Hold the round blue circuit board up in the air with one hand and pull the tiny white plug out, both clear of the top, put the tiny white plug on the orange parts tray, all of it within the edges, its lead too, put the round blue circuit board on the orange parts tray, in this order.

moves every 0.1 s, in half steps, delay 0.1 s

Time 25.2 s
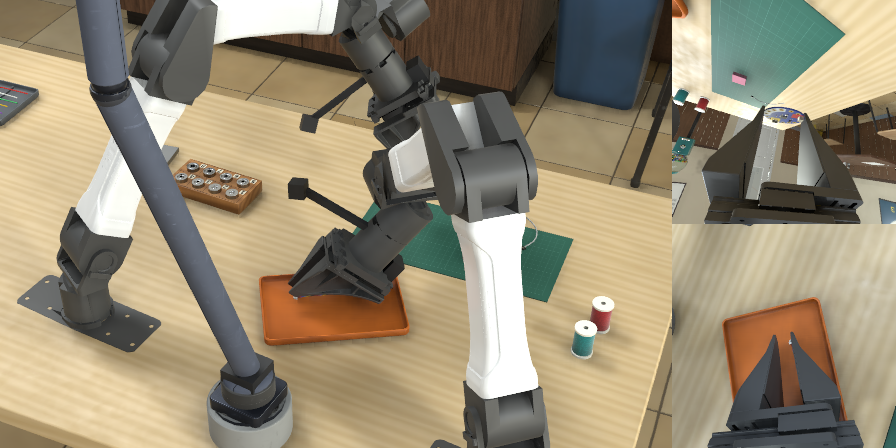C537 R487745537439579492489502599016 L528727588553584489511505599043

hold
L500492500502500499500
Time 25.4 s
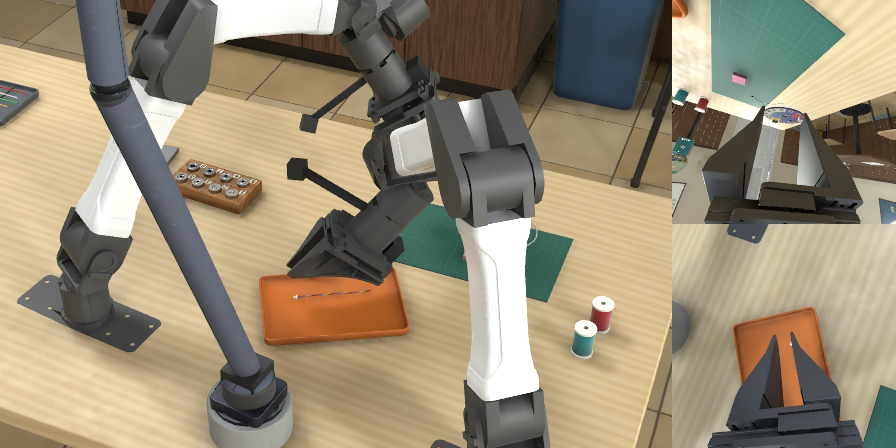C537 R487738537438578493488500599016 L528727588553584489511505599043

hold
R500498500
R513498499502500499540
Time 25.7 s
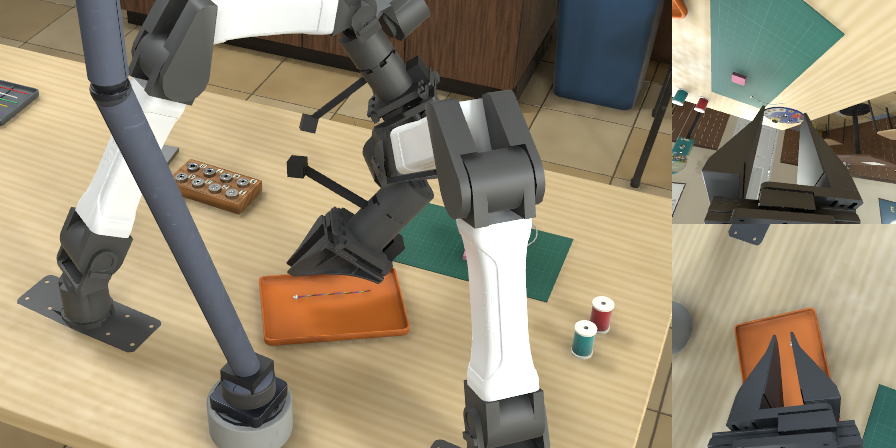C537 R487738537438578492488500599016 L528727588553584489511505599043

R533496495501500497540
R563494491503504497540
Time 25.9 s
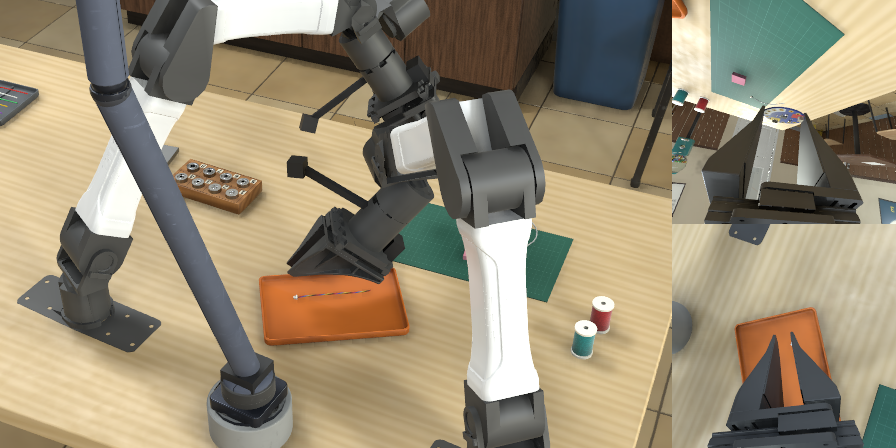C537 R487738537438578493488500599022 L528727588553584489511505599043

R592490488502508495531
R614488492504514494500 L490492506
